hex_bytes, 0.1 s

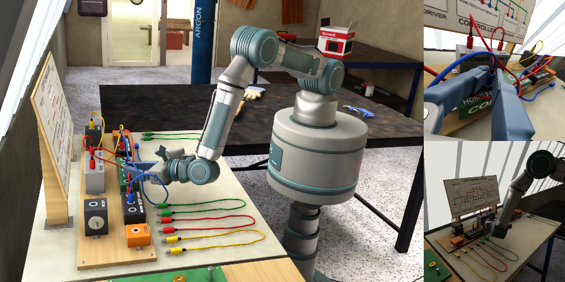R -214 586 1156, -92 19 35, 36 0 93, 11. Base. Camera 655, 3 38 92, 100 -7 0

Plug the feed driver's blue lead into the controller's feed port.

800800800800800800FFF800800800
